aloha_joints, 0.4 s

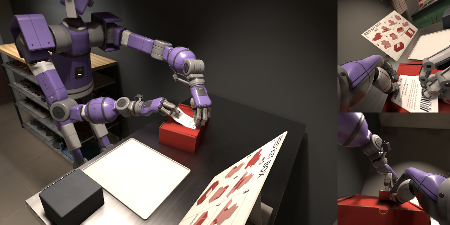R joints 47 -1 -34 86 -47 -14 81, 631 100 108, 70 57 -42, 57 -10 81, 0, tips 14 41 124, 23 50 125, 6 55 125, -10 44 56. L joints 102 25 -75 52 81 -47 -8, 724 126 97, 12 -7 -99, -85 50 -14, 8, tips 15 -35 124, 24 -58 125, 6 -58 125, -10 -40 66. Torso joints 458. Base. Camera 1110 -507 558, -56 66 -50, 74 67 5
[1.774, 0.440, -1.301, 0.901, 1.416, -0.826, -0.136, 0.08, 0.015, -0.035, 0.124, 0.024, -0.058, 0.125, 0.006, -0.058, 0.125, -0.010, -0.040, 0.066, 0.818, -0.012, -0.593, 1.494, -0.815, -0.236, 1.413, 0.00, 0.014, 0.041, 0.124, 0.023, 0.050, 0.125, 0.006, 0.055, 0.125, -0.010, 0.044, 0.056, 0.458, 0.000, 0.000, 0.000]

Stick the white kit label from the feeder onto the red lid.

[1.755, 0.474, -1.323, 0.983, 1.380, -0.805, -0.068, 0.09, 0.015, -0.035, 0.124, 0.024, -0.058, 0.125, 0.006, -0.059, 0.125, -0.010, -0.040, 0.066, 0.821, -0.011, -0.593, 1.493, -0.813, -0.237, 1.414, 0.00, 0.016, 0.047, 0.121, 0.021, 0.044, 0.123, 0.006, 0.053, 0.124, -0.010, 0.044, 0.056, 0.457, 0.000, 0.000, 0.000]
